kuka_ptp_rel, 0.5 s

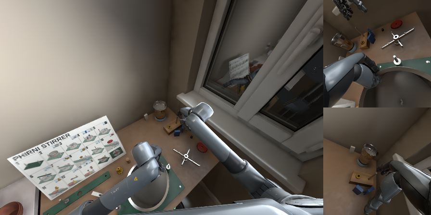R joints 8 32 -26 121 15 -76 30, 530 -169 207, 1 1 -100, 98 18 1, 96, tips 17 -13 122, 29 106 123, 6 107 125, -18 107 121. L joints 0 25 -57 126 1 -86 34, 331 17 121, -23 13 -96, -85 46 27, 0, tips 17 -40 123, 24 -56 124, 6 -57 125, -13 -49 121. Torso joints 759. Base. Head -4 46. Camera 130 -6 755, 69 -5 -72, -7 -100 0

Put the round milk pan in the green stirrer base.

R: PTP_REL {A1 -0.10, A2 0.02, A3 0.00, A4 0.19, A5 -0.07, A6 -0.05, A7 0.04}
L: PTP_REL {A1 -1.07, A2 0.47, A3 -0.99, A4 -0.40, A5 -1.24, A6 1.42, A7 0.50}
L: GRIP(0.0)
L: SET_middle({middle_x 0.0, middle_y 1.0, middle_z -1.0})
